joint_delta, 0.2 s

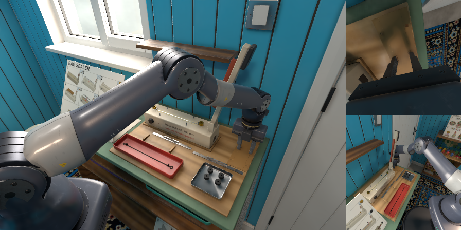R joints 60 80 36 0 64 -27, 382 -557 23, 0 0 -100, -54 -84 0, 36. Torso joints 584. Base. Camera -168 -311 600, 81 4 -59, 1 -100 -6

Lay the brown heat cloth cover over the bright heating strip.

R500501500500499500490 B500500500
